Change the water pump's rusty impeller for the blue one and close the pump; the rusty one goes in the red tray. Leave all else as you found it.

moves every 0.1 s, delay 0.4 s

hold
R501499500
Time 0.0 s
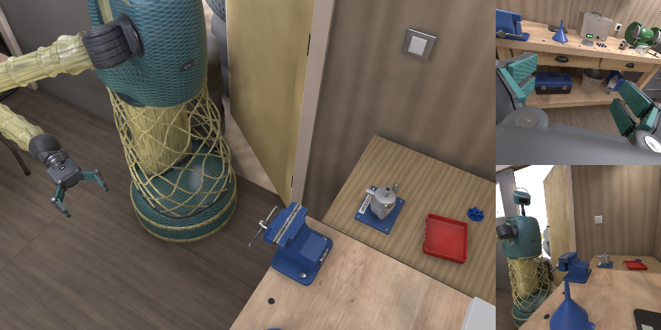C550 R387760430567518428426509434112e260757552

hold
R503499500
R505499500500499500500
R506499500500498499500
R507499499
R509499499500499499500
R511499499500498499500e500497488
R513498499500497499500
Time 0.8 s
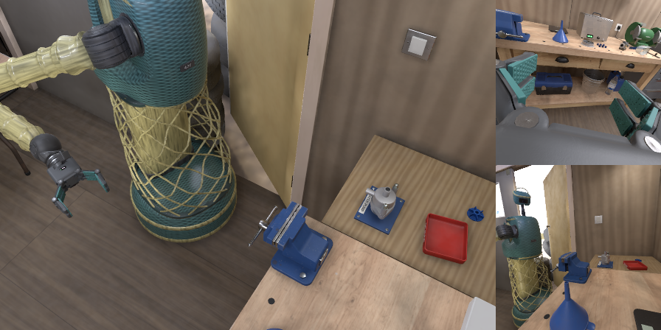C550 R389760430567518428426509433112e260757551

R514497499500497499500
R515497499500497498500
R517497499501496498500e502497482
R519498499501496498500e502494479
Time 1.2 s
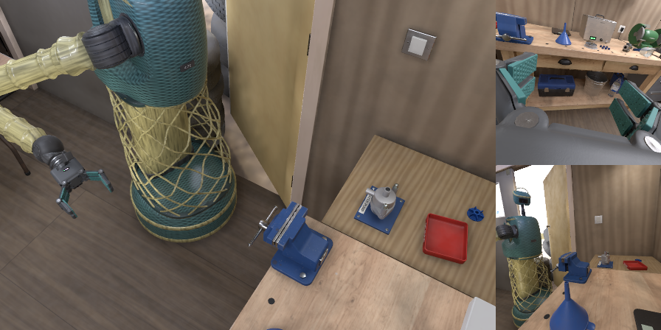C550 R393759429570517430428511431112e260757546

R521497500500496499500e503494477
R521497500500496499500e504496477
R522496501500495498500e504495477
R524496501501495498500e505495475
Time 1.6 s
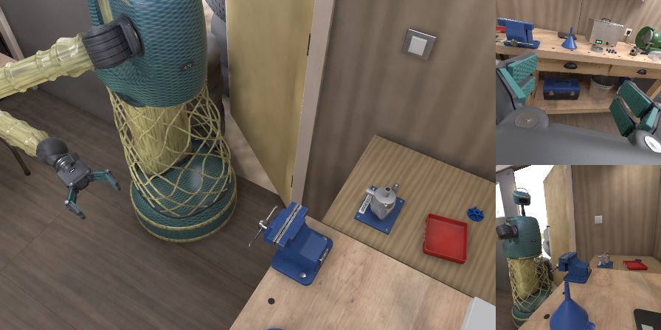C550 R400758429574515434432513428112e261756538

R525496501501494498500e506494473
R526496502501494498500e507493472
R527495503500494499500e508492471
R528495503500494499500e508490470
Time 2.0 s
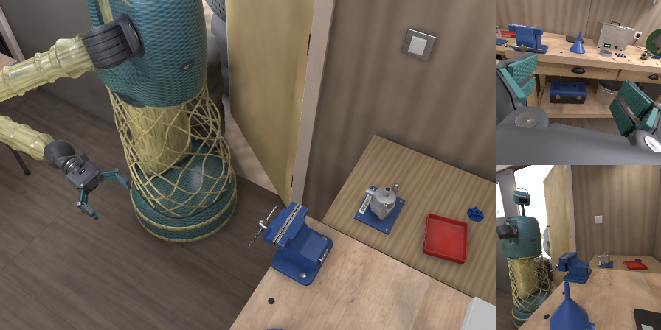C550 R410757428579513440438515423112e263754527

R528496504501494499500
R529496505501493499500
R530496506501493499500e510486469
R530496507501492499500
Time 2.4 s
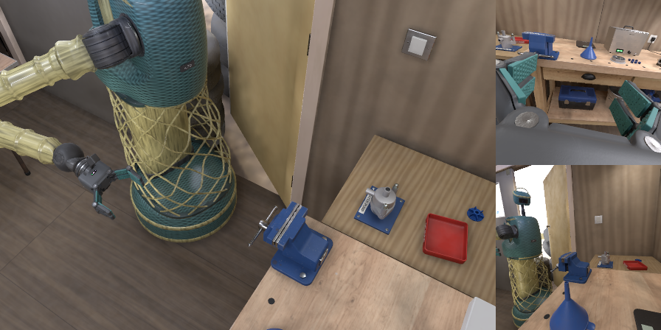C550 R420755429583512446445517418112e266751515

R531496508501492500500
R530496508501492500500
R530496509501493501500e516481468
R530498510501492501500e517478468
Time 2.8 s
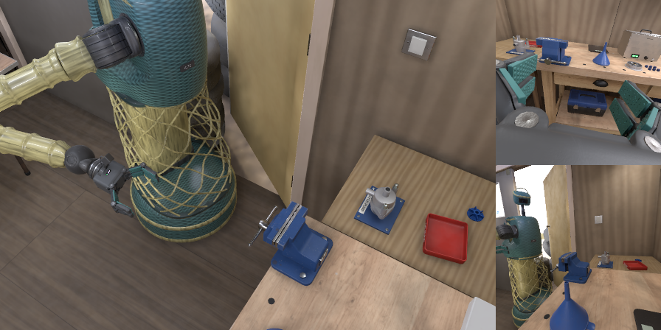C550 R433754431589512455454519413112e271746501

R530497511501492501500e518478469
R529498512501492502500e519477470
R529498513501492502500e521475470
R528499513501492502500
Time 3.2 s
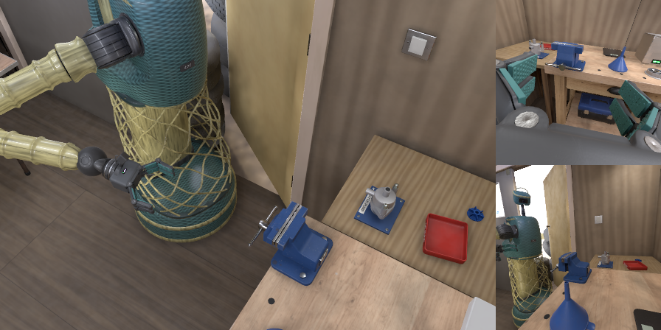C550 R446752435593513466464520409112e278738488

R527500513501492503500
R526501513501492504500
R525502514501492504500
R524502515501492505500
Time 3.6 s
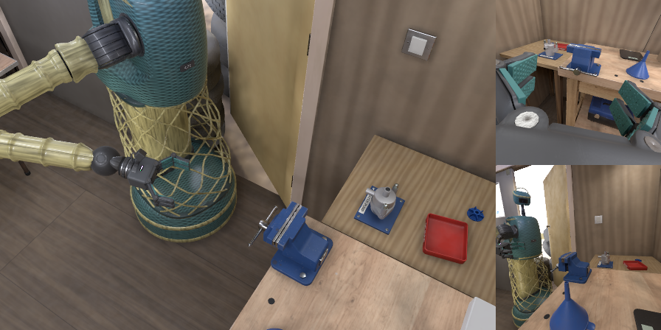C550 R459751440596515478475521406112e287728475

R522503514500493505500e526465479
R521502513500493505500e526464481
R520504513500493506500
R518505512500493507500
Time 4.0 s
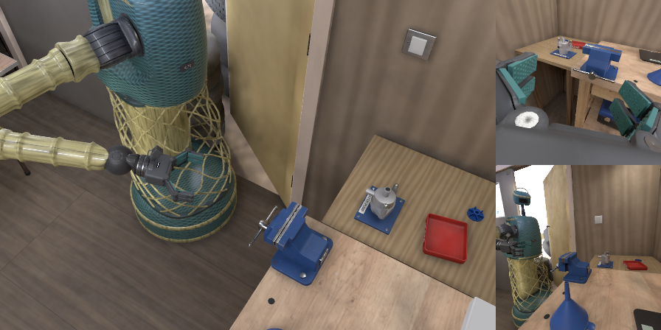C550 R471752446597522491486522403112e297716464

R515506512500494507500
R514505510500495507500
R512506509499495508500
R511506508499495509500
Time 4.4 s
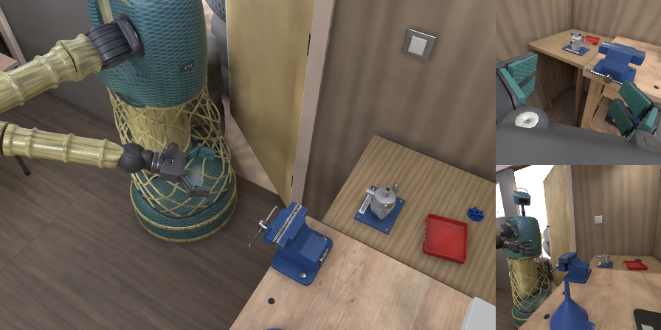C550 R479754451595530501494521402112e309700457

R509506508499495509500
R508506506499496509500e529462498
R506506504499496509500e529463500
R504507502498497510500e532460502
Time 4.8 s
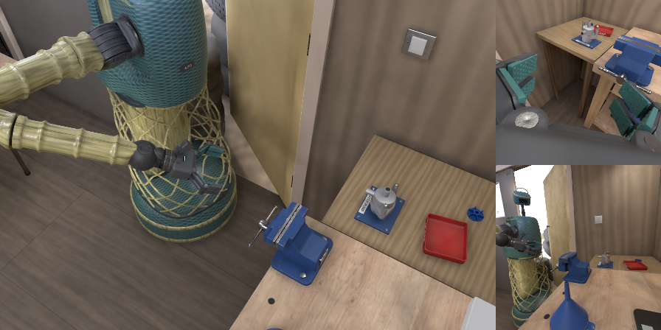C550 R484756455592539507499520402112e322684453

R503506501498498510500e531459506
R501505501497498509500e529461508
R500504499497498510500e529462510
R499503496497499510500e529463512
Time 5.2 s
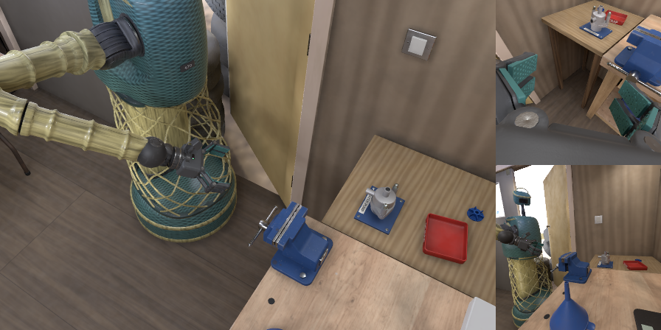C550 R487759457584553512502518402112e334668453

R498503495497500510500e529464513
R497502494497500509500e528465515
R495501493496500510500e528466517
R494500491496501510500
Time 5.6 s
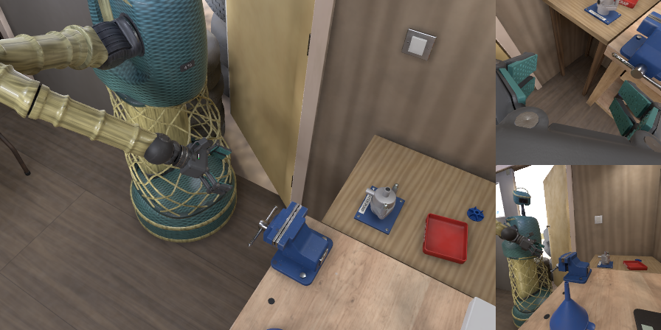C550 R486761456576564512502515401112e346653457

R494499491496502509500
R493498490496502509500
R493496489495502509500e525471521
R492495488495502509500
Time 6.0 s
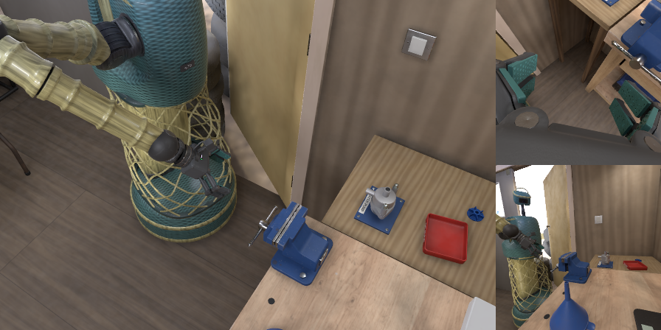C550 R485762453567574508501511401112e357639463

R491495488495503508500
R491494488495503508500e523477523
R491492488495503508500
R491491488495503507500
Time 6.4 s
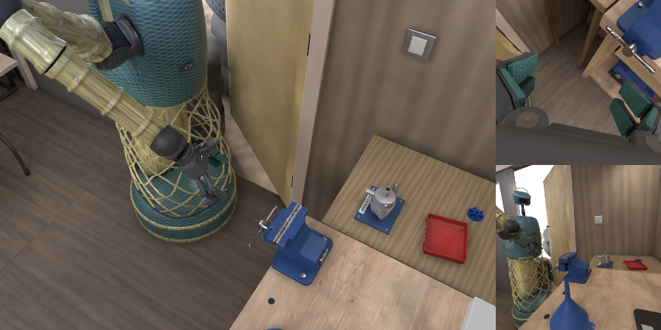C550 R482761448557582502497504400112e367627472

R491490487495504507500e520481523
R491490487495504507500
R491490488495503506500
R492489489495503506500
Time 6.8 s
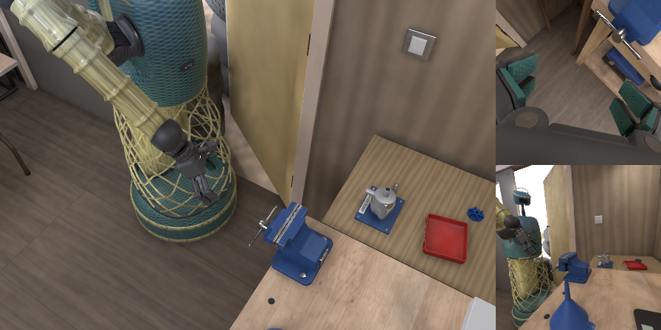C550 R477758443548588493492497400112e376618482

R492489489495504506500e517487521
R492489490496504505500e514489519
R492488490496503504500e513489519
R492488490496503504500e513490519
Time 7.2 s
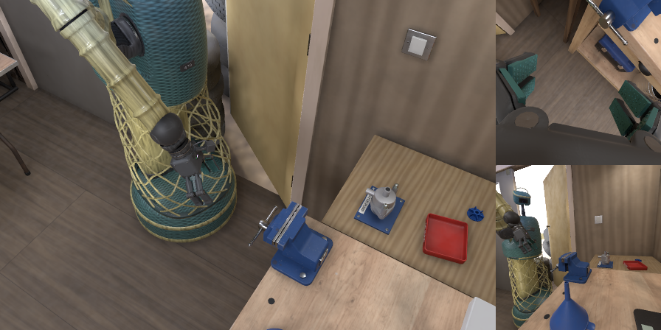C550 R473753437539591485488489401112e384611491

R493489492496503504500e513491518
R494490492496503504500e512492517
R494490492496503503500e511493516
R494490493496503503500e510494514
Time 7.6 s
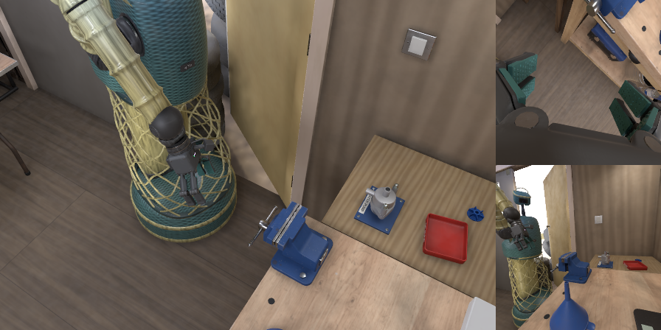C550 R470748433532592477484482403112e389606499

R495491495497502503500e509494513
R496492496498502502500e508495511
R497493496498502502500e507496510
R497494496498502502500e506497508
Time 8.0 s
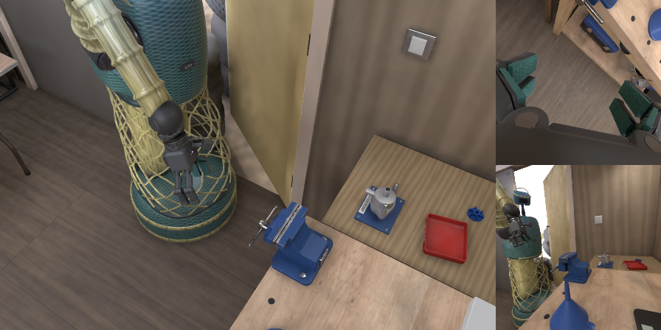C550 R467744429526592471481475405112e393603505

R497495497
R498496499499501501500
R499498499
R500499500499500500500
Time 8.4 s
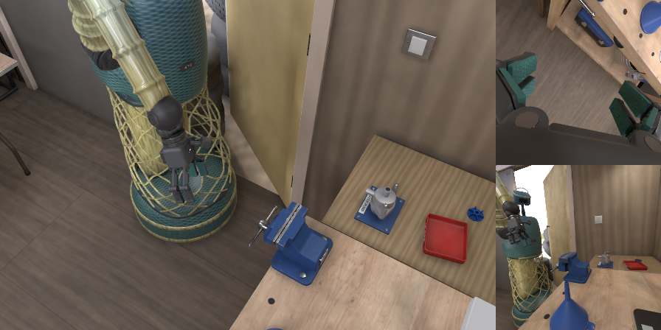C550 R465740427522592467479472407112e396602509

hold
hold
B501500501
B505500509
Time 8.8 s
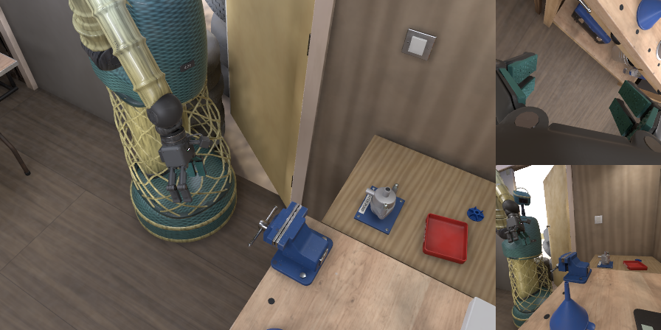C550 R464739426521592466478470407112e396601511

B512500521
R503501499 B520501534
R504501499500500501500 B528501546
B534502555
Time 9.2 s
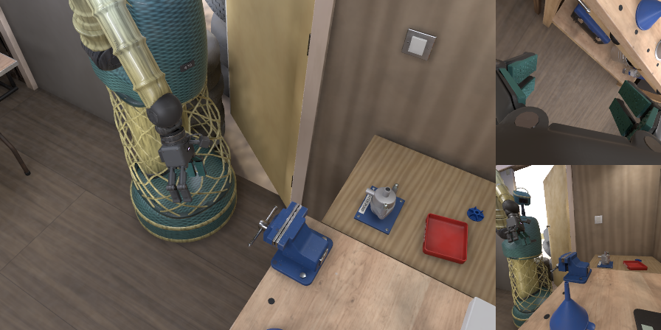C550 R466739426522591465479470407112e398601510

R502500501 B538502564
R502500501 B542503570
B545503574
B546503575
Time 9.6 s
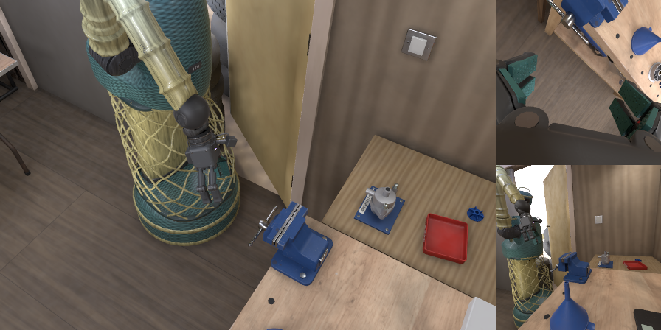C550 R498739426526591468492469405112e420601501

B545503574
B543503572
B540503565
B535502557
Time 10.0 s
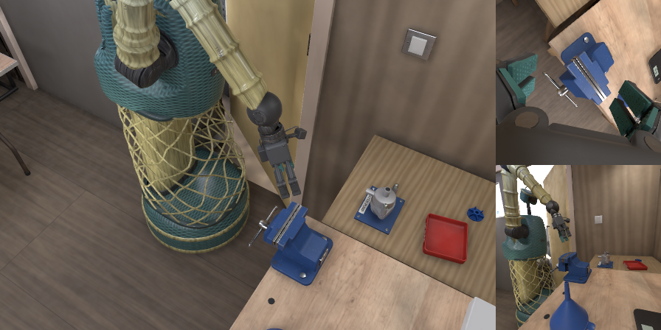C550 R543739434531591474510470405112e457601491

B528502546
R497498500 B522501536
B514501522
R497499500 B507501511
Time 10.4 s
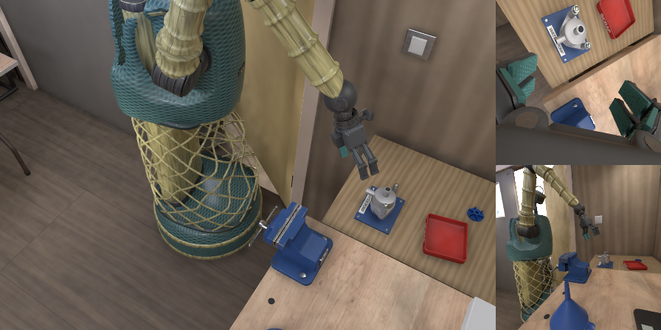C550 R595739454536592481531470410112e492601490

R497499499
hold
hold
hold
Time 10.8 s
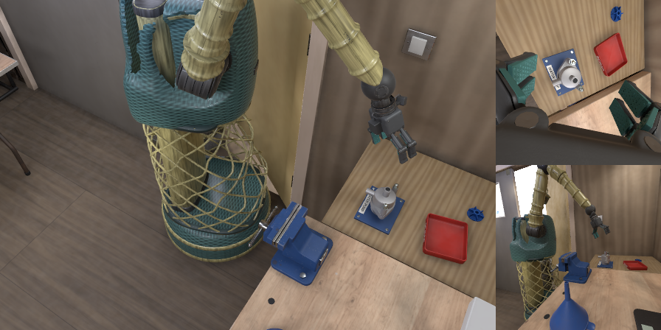C550 R610739463537592484538469413112e505601491

hold
hold
R504510496504507503460e515505500 B500500500
R509522492509514507460e533512500
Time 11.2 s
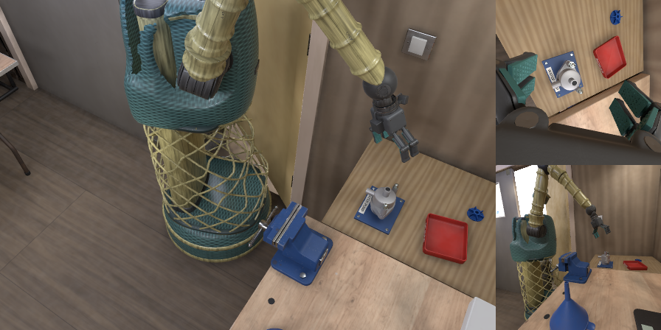C550 R610739462537591484538469413112e505601491

R515532488511520510460e548519504
R516537486512524512460e558524511
R513538488512526514460e564529519
R510539491510526514466e565533527
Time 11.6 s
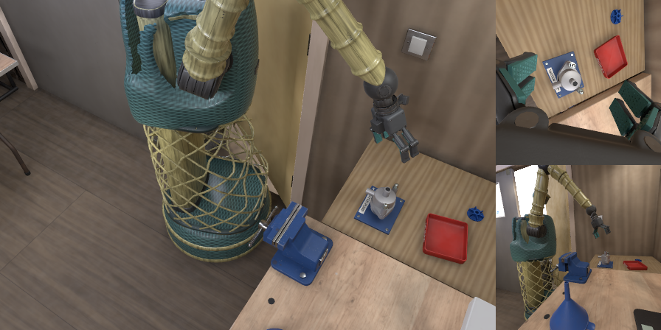C550 R611742462534593486532474409107e512603491

R506539496507522512500e557533526
R501536499504517509500e545530521
R499526500502510505500e530522516
R499517501e516513508
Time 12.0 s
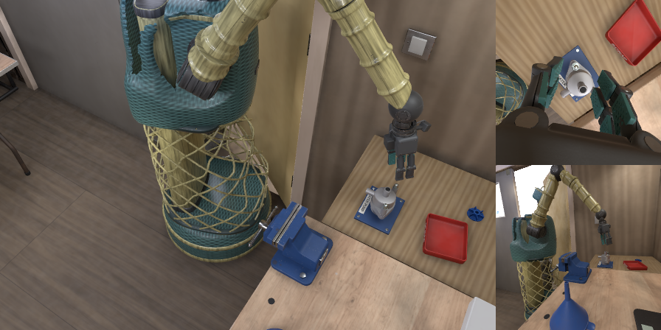C550 R617758456512599495500495400035e538616498

R499508500e506505502
hold
hold
R501500502500500500476
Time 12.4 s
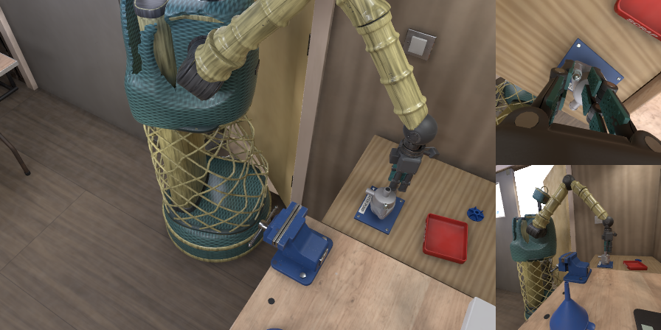C550 R618772456500600500480500402024e553626504

R501500503
R501499503
R500499500500498500500
R500499500500490500500
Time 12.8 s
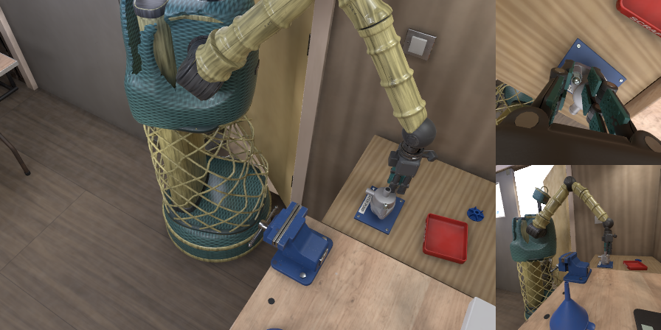C550 R618773456500600500480500402018e553626504

R500499500500480500500
R500499500500470500500
R499499500500461499500
R499499500500453499500e482495462
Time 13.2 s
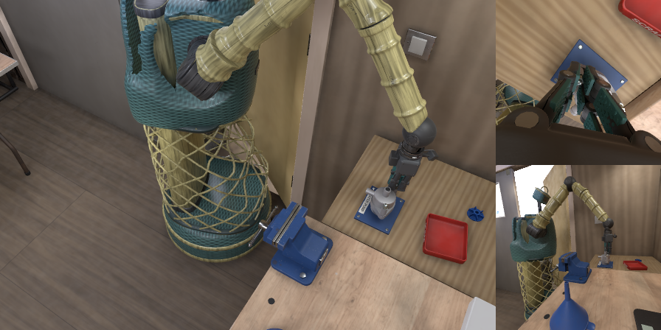C550 R618773457500600500483500401008e553626504

R500499500501447500500
R500499500501445500500
R500499500501444500500e480503456
R500499500501445500500
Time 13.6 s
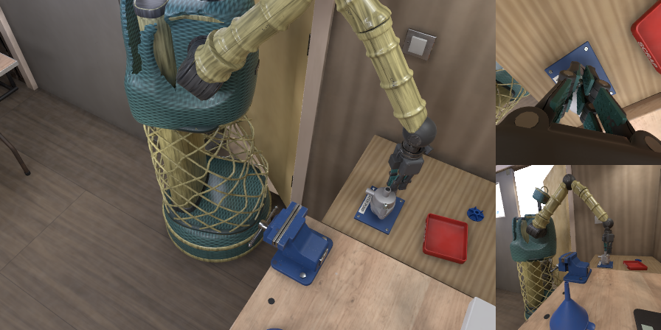C550 R618773457500600499532499405008e548624493

R500499500501445499500e480507455
R500499500501445499500
R500499500501444500500e480513456
R500499500500444500500
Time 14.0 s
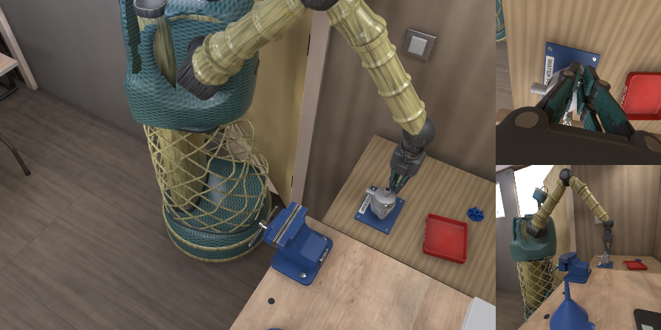C550 R618773456500600499591500459008e540625475

R500499501501445499500e481517457
R500499501501445499500
R500498501501444499500e483522460
R500498501500444500500e483524461
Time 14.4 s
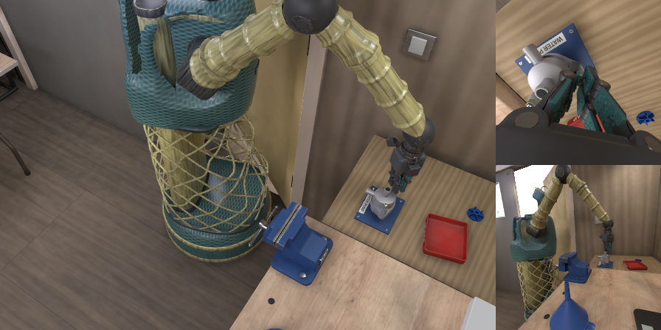C550 R618773456499600500591501540008e533630458

R500498501500444500500
R501498501501445499500
R501498501501445499500e487525470
R501498501500444499500
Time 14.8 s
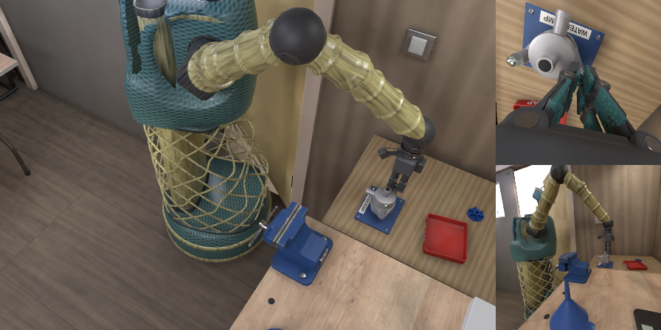C550 R618773456500600500531500595008e526639441

R501498501500444499500e489524476
R501498501500444499500
R501498501500445499500e491523480
R501498501500445499500
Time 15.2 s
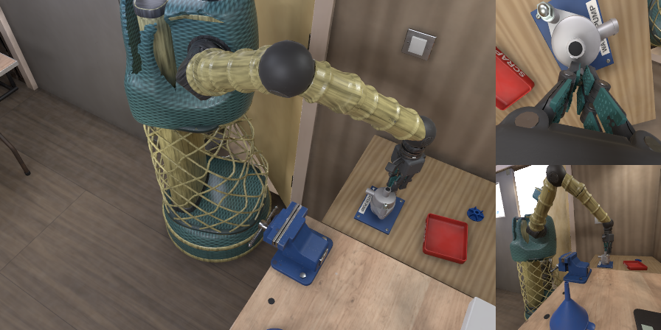C550 R618773456500600500451500587008e521649429

R501498501500446499500
R501498501500447499500e494518487
R501498501500447499500
R501498501500447499500e495517489
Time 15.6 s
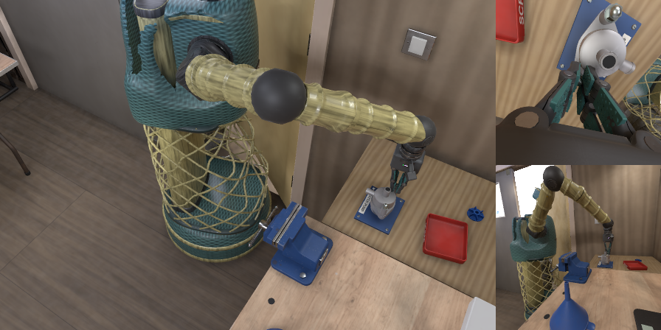C550 R618773456500600500401500512008e517659421

R501498501500447499500
R501498501500447499500e496514491
R501498501499447499500
R501498501499447499500e497513493
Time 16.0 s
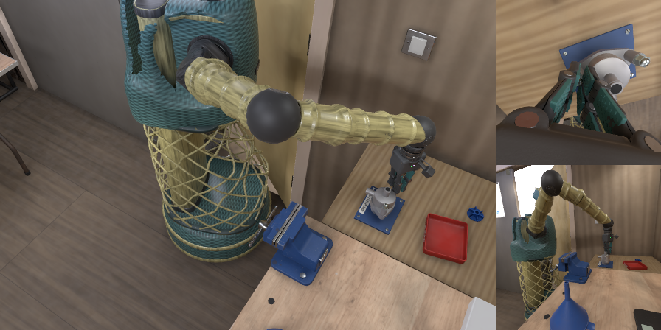C550 R618773456500600500416500445008e515666416

R501497501500447500500
R501497500500459500500
R501498501500480499500
hold
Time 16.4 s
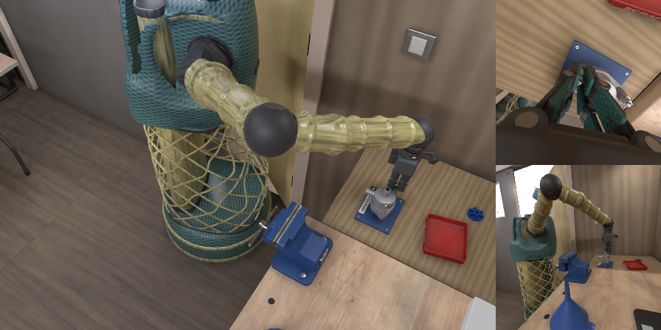C550 R618773456500600500481500402008e514672412

hold
R500500500500500500500
hold
hold
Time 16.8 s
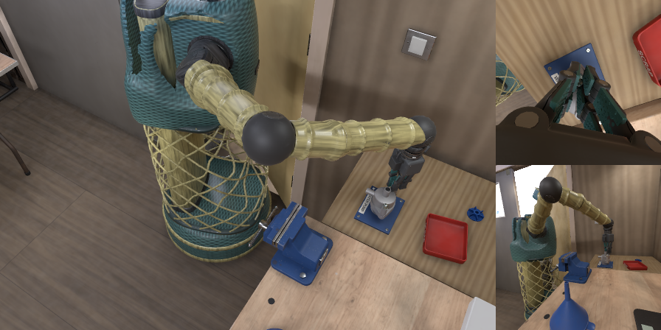C550 R618773456500600500528500404008e513674411

hold
R501499501500501500511
R501498501
R501498501500502500500
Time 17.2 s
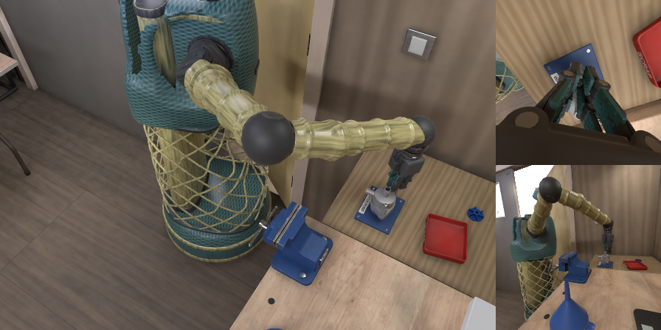C550 R618773456500600500529500404008e513674411

R500500502500505500500
R500500502500522500500
R499500501500541501500
R499500501500551501500e507475515
R500499501500553500500
